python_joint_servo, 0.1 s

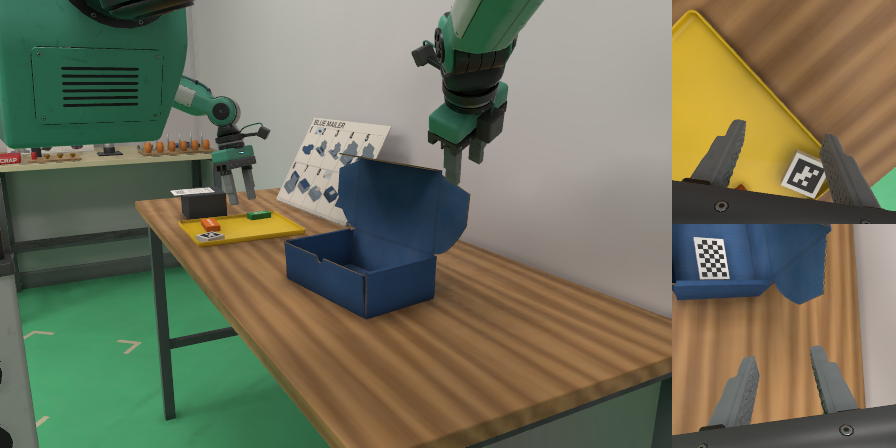R joints 107 74 -123 129 73 -37 -38, 511 -262 271, 43 43 -79, 87 4 49, 44. L joints 58 79 -85 111 79 -57 -27, 469 423 111, 11 -17 -98, -86 -51 0, 63. Torso joints 755. Base. Camera -101 -846 392, 54 81 -25, 83 -55 0
right.servo_j([1.867, 1.285, -2.151, 2.245, 1.273, -0.648, -0.669])
right.gripper.move(0.044)
left.servo_j([1.005, 1.371, -1.484, 1.929, 1.385, -0.987, -0.477])
left.gripper.move(0.063)
torso.move(0.755)
base.move(0.000, 0.000, 0.000)

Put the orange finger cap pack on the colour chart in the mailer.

left.servo_j([0.991, 1.406, -1.477, 1.842, 1.495, -0.992, -0.804])
left.gripper.move(0.066)
